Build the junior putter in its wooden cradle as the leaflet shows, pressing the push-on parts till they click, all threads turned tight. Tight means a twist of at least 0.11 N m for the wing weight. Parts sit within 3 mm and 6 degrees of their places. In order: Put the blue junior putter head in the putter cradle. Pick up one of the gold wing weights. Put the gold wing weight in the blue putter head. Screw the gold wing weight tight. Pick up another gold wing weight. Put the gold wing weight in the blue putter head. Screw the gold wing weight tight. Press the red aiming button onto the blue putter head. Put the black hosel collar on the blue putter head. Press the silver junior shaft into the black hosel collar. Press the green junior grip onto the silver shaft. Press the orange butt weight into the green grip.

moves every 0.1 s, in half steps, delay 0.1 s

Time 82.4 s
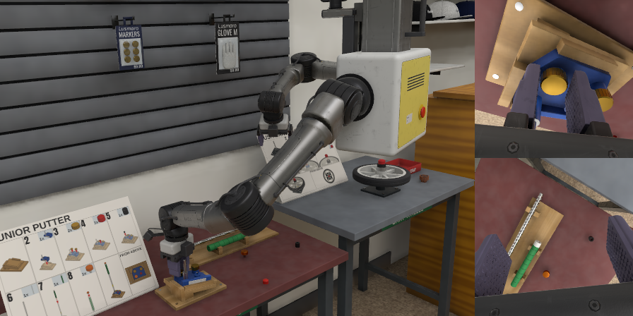C516 R530607664511588546597500477094e563545712 L447679570500600500558500581028e498608511

L504410500500496500500
L513384500500492500500
L535378502500480500500
L555386506500468500500e503452459
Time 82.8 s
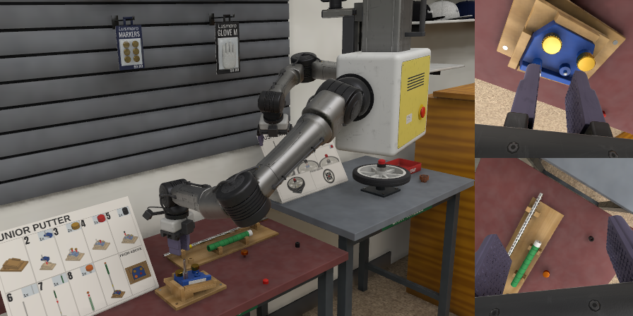C516 R530607664511588546597500477094e563545712 L450657570499600500552500585028e496597504

L588416509499452497500
L613452513499438497509
L626496513501430498500
L626532513501428498500
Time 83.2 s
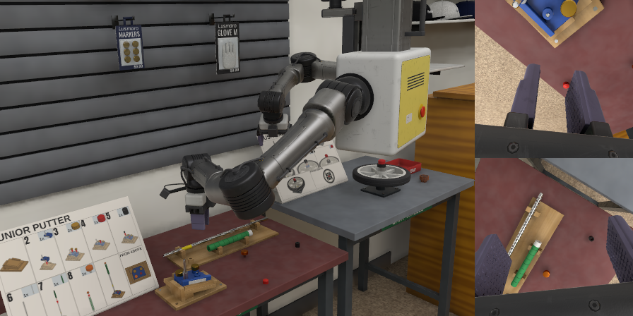C516 R530607664511588546597500477094e563545712 L472646573499600500513500599028e500593496

L622560513501432498500
L613574513501436498500e555568499
L603586510499442497500e565578504
L595594508498448499500e572578508
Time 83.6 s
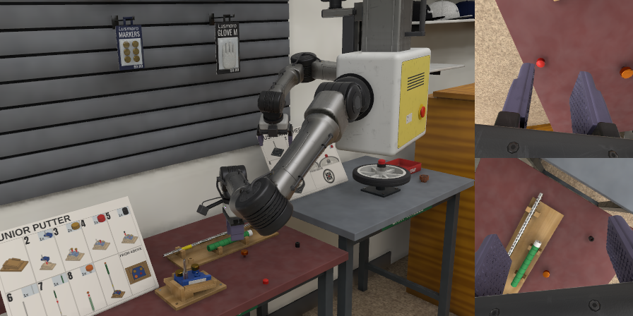C516 R530607664511588546597500477094e563545712 L496660575500600500467500594037e511605495

L581604508500454500500e575572512
L568608508500460500500e574566513
L547596504500474500500e560552515
L526576502500486500500
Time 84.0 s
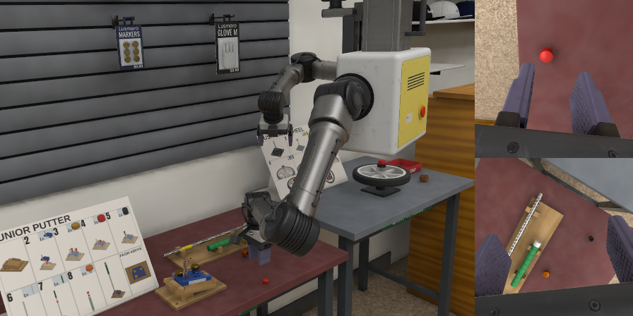C516 R530607664511588546597500477094e563545712 L510682577500600500441500581037e526619498

L509544500
hold
hold
hold
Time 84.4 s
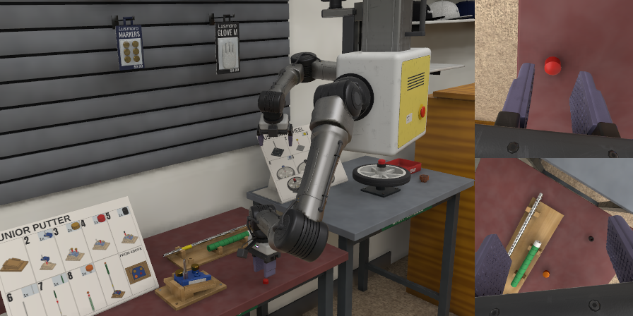C516 R530607664511588546597500477094e563545712 L512688577500600500440500580037e529621499

L500500500
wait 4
L500502500
L502502501
hold
hold
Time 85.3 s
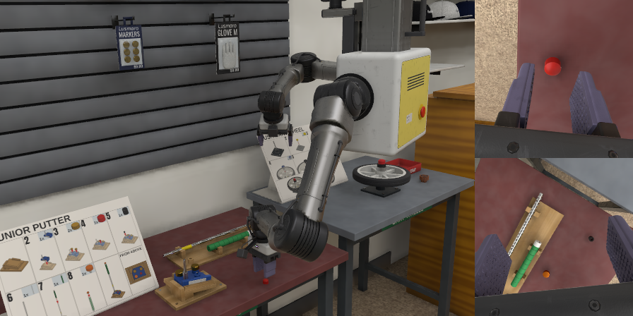C516 R530607664511588546597500477094e563545712 L512688577500600500440500580037e529622499

hold
L499516497
L497534496
L499540497
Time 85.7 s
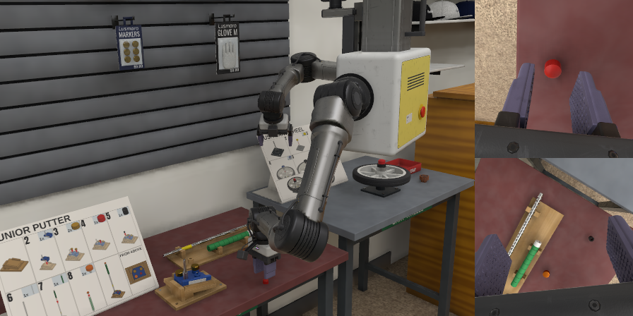C516 R530607664511588546597500477094e563545712 L512692576500600500440500580037e529622500

L500534500500498500463
L500520500
hold
hold
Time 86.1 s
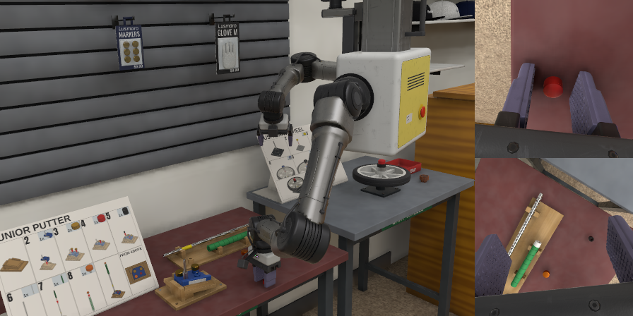C516 R530607664511588546597500477094e563545712 L512696576500600500439500579034e530624501

hold
hold
hold
hold
L498496499
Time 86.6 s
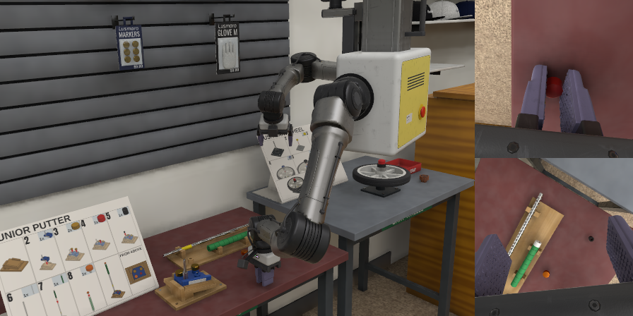C516 R530607664511588546597500477094e563545712 L512696576500600500439500579017e530624501

L494476499
L486452497500496500500
L456434493502482501500
L427430489500470500500
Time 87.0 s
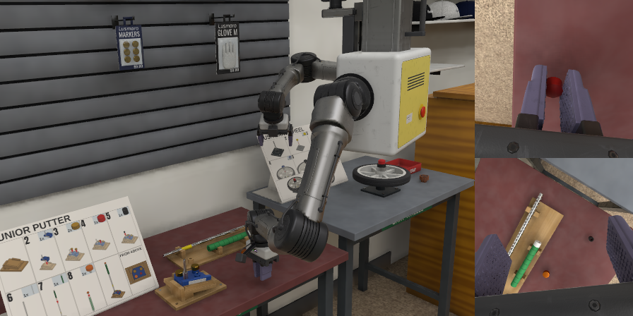C516 R530607664511588546597500477094e563545712 L507688575500600500435500576017e527620499

L404438486500462500500e470482498
L390452486500458500500
L387466484500454500500
L383474483500454500500
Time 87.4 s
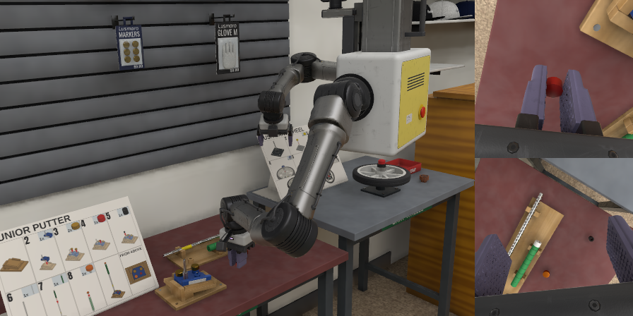C516 R530607664511588546597500477094e563545712 L485677572500600500415500553017e520617500

L383488483500454500500
L391502485499456502500
L420518490499468502500
L449528494499480502500
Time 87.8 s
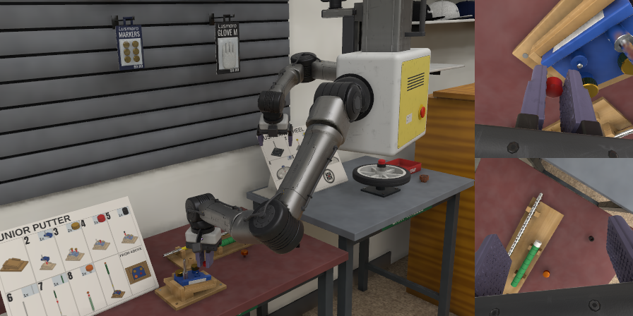C516 R530607664511588546597500477094e563545712 L463676569500600500403500525017e514619506

L478522495500490500500
hold
hold
hold
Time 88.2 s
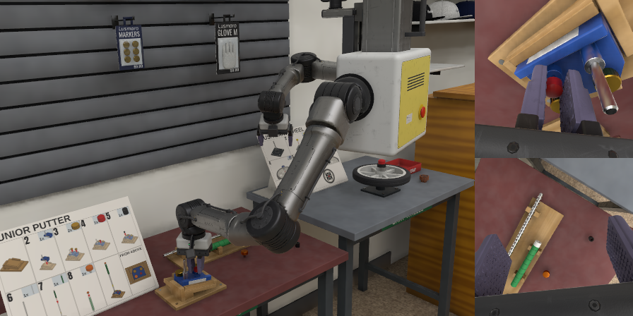C516 R530607664511588546597500477094e563545712 L460679569500600500402500521017e514620508

hold
L499504502
L499508502
L501512503
L502512501
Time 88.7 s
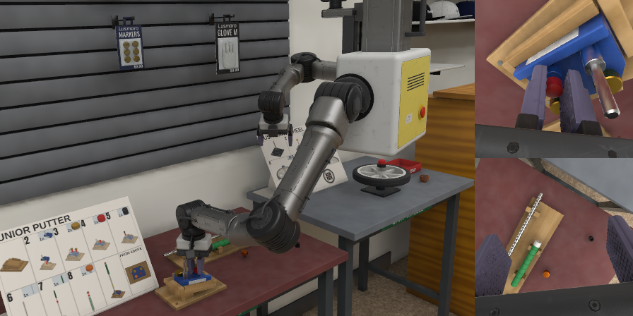C516 R530607664511588546597500477094e563545712 L460681569500600500402500521017e514620509

L500510500
L500510500
L500510500
L500512500
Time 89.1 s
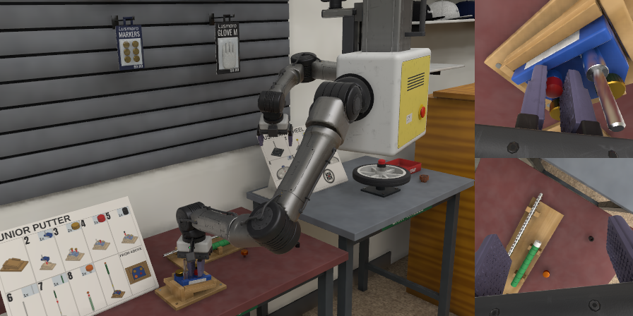C516 R530607664511588546597500477094e563545712 L460682569500600500402500521017e514621509

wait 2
L500506500
L500504500500500500510
L500502500500500500506
hold
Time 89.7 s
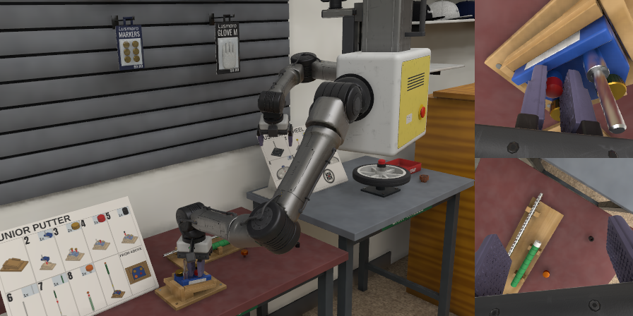C516 R530607664511588546597500477094e563545712 L460682569501600500402501521021e514621509

hold
L500496500
L504478502
L512458508500504500500e500492491
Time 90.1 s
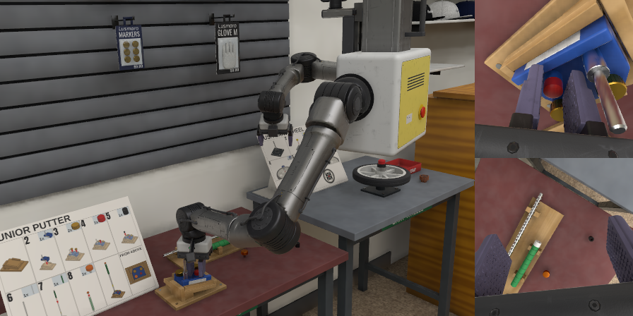C516 R530607664511588546597500477094e563545712 L461681569501600500402501521023e514620509

L536454530500516500500
L566464554500528500500
L590478571500536500500
L598488577500540500512
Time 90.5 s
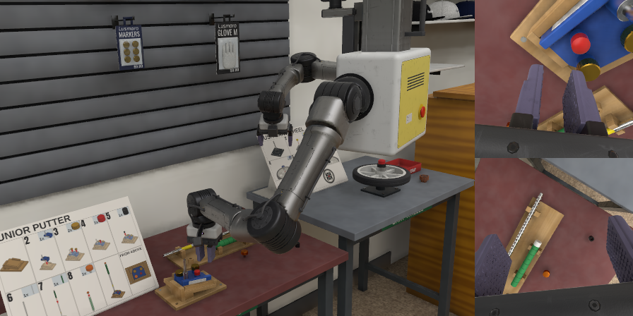C516 R530607664511588546597500477094e563545712 L473673579500600500407500538023e515621509

L598494580500542500500
L598498580500542500500e512534542
L600504581500542500500e515540550
L600506581501542498500e514538556
